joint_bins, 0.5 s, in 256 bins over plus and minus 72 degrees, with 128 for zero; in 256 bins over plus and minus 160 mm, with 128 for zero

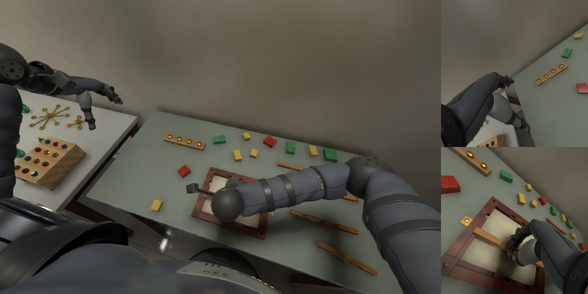R joints 68 5 -110 116 -146 99 -58, 337 51 39, -9 0 -100, 99 -8 -9, 8, tips 15 33 124, 25 55 126, 6 57 125, -10 41 57, -21 39 56. L joints -4 59 41 123 68 -98 10, 399 462 289, 0 0 -100, -100 0 0, 96, tips 15 12 123, 21 -106 124, 4 -106 125, -13 -107 122, -28 -104 102. Torso joints 780. Base. Camera 121 21 633, 58 17 -80, 28 -96 0

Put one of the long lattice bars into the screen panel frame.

128 129 128 128 128 127 128 0 128 128 128 128 128 128 128 128 128 128 128 128 128 128 128 128 128 128 128 128 128 128 255 128 128 128 128 128 128 128 128 128 128 128 128 128 128 128 128 128 128 128
